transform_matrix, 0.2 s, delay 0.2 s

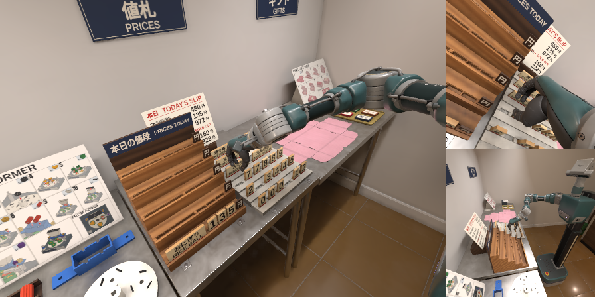R 568 -62 99, 12 0 -99, 99 0 12, 22, tips 14 28 124, 24 65 125, 6 65 125, -10 40 66, -22 39 60. Base. Camera 152 292 519, 68 -49 -54, -63 -77 -9
matrix: 0.004 0.993 0.116 0.568 1.000 -0.004 -0.005 -0.062 -0.004 0.116 -0.993 0.099; gripper: 0.022; thumb: 0.014 0.028 0.124; index: 0.024 0.065 0.125; middle: 0.006 0.065 0.125; ring: -0.010 0.040 0.066; little: -0.022 0.039 0.060
base: 0.000 0.000 0.000

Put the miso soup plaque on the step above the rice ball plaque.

matrix: -0.004 0.993 0.122 0.627 1.000 0.004 0.002 -0.110 0.001 0.122 -0.993 0.074; thumb: 0.015 0.028 0.124; little: -0.021 0.039 0.060
